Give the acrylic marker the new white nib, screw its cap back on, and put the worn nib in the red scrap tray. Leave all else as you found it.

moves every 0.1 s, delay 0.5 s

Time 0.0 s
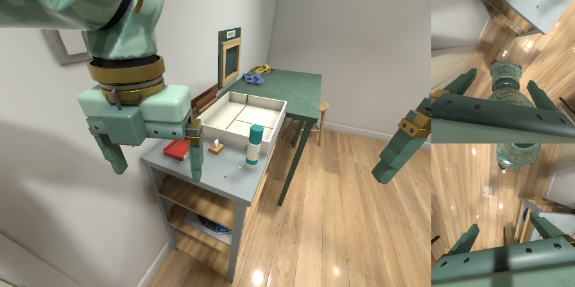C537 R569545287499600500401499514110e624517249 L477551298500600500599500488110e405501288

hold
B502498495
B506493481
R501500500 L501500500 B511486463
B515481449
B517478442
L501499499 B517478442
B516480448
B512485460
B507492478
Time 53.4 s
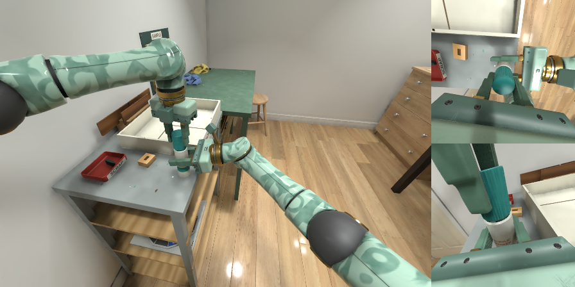C537 R465593355402518511512501599039e551579284 L472579354499600500589501454038e419525305

L502498499499559499500
L502498499499560499500
L502498498500560500500
L502498498500559500500
L502498498500559500500
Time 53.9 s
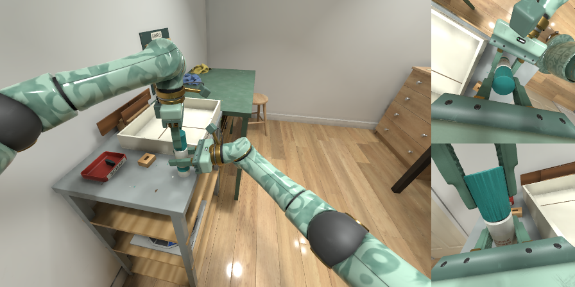C537 R465593355402517511512501599039e551579284 L472579354499600501500501400038e418534306

L502498498500560500500
L501498498500560500500e504509501
L501498498500559500500e503502501
L501498498500559501500e500497500
L501498498500559501500e501497501
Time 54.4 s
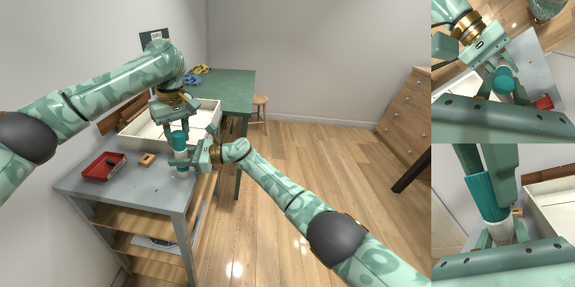C537 R465593355402517511511500599039e551579284 L472579354500600501411500454038e419543307

L500499499500555501511e501499501
L500498499500533500500
L500498499500506500500
L501499499500478500500
L501499499500458501500
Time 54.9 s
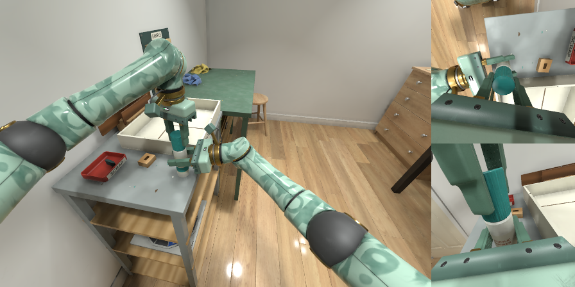C537 R464593355402517511511500599039e551579284 L472579354500600500419500558038e421547307

L500499499499447500500
L500499499499444500500
L500499499500444500500
L500499498500443500500
L500500498500443500500
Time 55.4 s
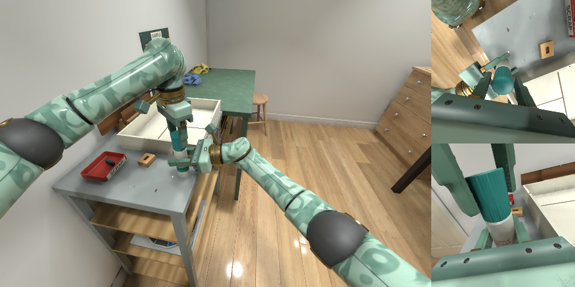C537 R465593355402517511511500599039e551579284 L472579354500600500431500572049e421546307

L500500499499443500500
L500499499499444500500
L500499499500443500500
L500499499500443500500
L500499499500447500460
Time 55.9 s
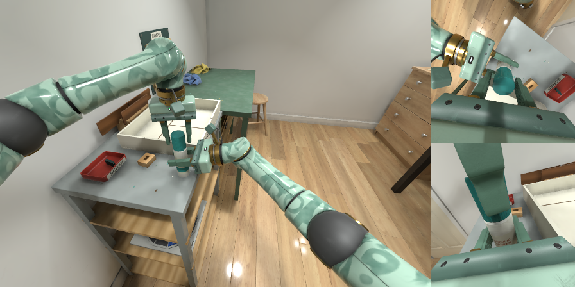C537 R465593355402517511511500599039e551579284 L472579354500600500403500477049e418537307

L501499499500468500460
L501499499500495500460
L500499499500522500490
L500499499500542500490
L500499499500553500490
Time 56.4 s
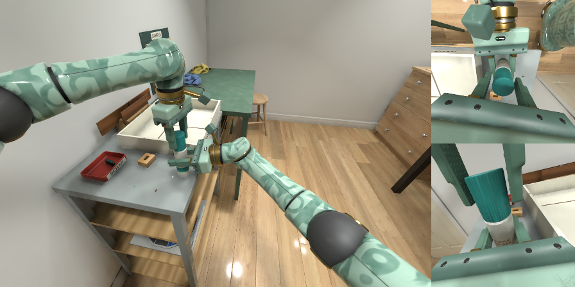C537 R465593355402518511511500599039e551579284 L472579354500600500471500404049e418529305

L500499500500557500500
L500499500500557499500
L500499500501557499500e500512501
L500499500501557499500
L500499499501556500500
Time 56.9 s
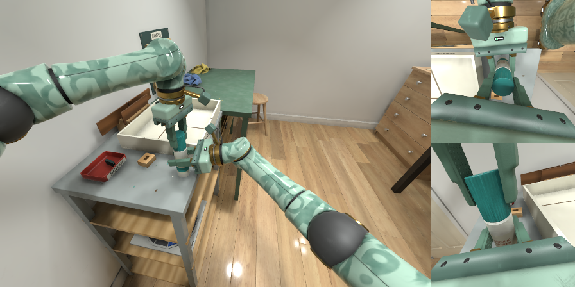C537 R465593355402517511512500599039e551579284 L472579354500600500450500414038e418530305

L500499500501557500500
L501499500501557500500
L501499500500557499500
L501499499500555500500
L500499499500536500500
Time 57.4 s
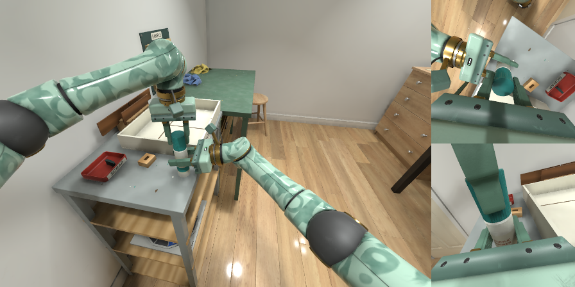C537 R465593355402518511512501599039e551579285 L472579354500600500400500501038e419538307

L500499499500514500500
hold
hold
R500499497500497500536 L500499499500503500527
hold
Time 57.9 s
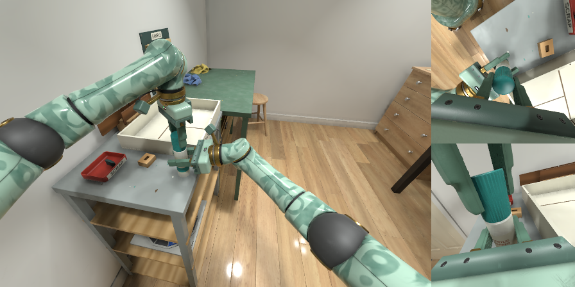C537 R465593356402517513514500599039e551580284 L472579354500600500444500583038e421545307

hold
hold
R501499499 L500498499
R505499499 L500494499
R511498498 L500489499
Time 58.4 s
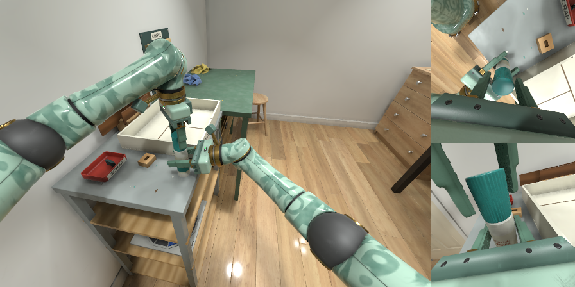C537 R465593355402517512513500599062e551580284 L472579354500600500449500586064e421546307

R520496497 L500480499
R527494496 L500472499
R535491495 L501464499e503468499
R540489495 L501459499e504463497
R538488495 L500462499e505465496
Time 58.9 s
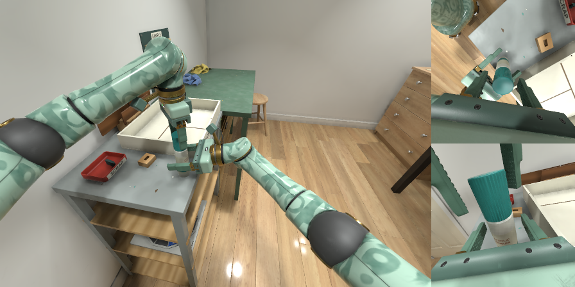C537 R466593355402517511511500599075e552579284 L472578354500600500450500587065e421546307

R534488496 L499467499e506470496
R524490496 L499476499
R516492498 L500484499
R508495499
L500498500
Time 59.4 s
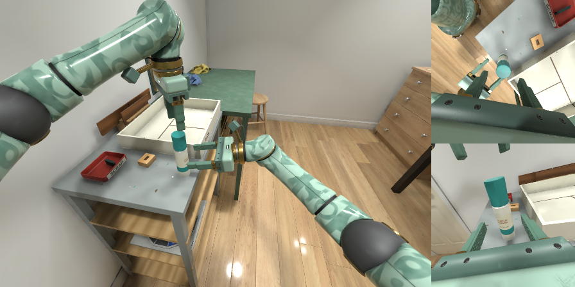C537 R483589353402518511512500599075e567582282 L472561354500600500450500587065e422532307

hold
hold
L500499499
hold
hold
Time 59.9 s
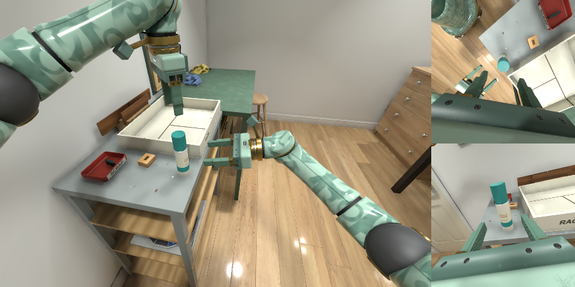C537 R493585352402518511511500599075e577582280 L472552354500600500450500587065e424523305

hold
hold
hold
hold
hold
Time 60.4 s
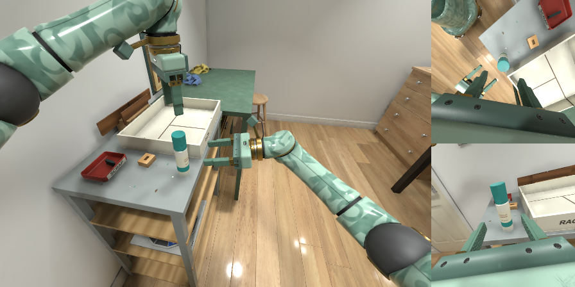C537 R493585352402517511511500599075e577582280 L472552354500600500450500587065e425523305

hold
hold
hold
hold
hold
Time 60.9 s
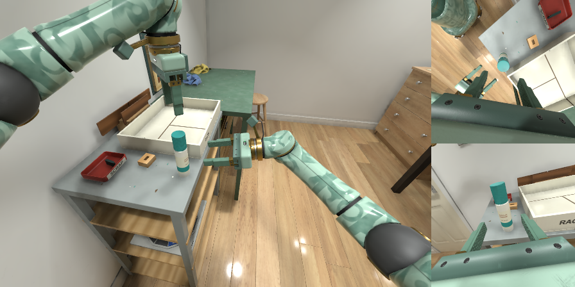C537 R493585352402517511511500599075e577582280 L472552354500600500450500587065e425523305

done
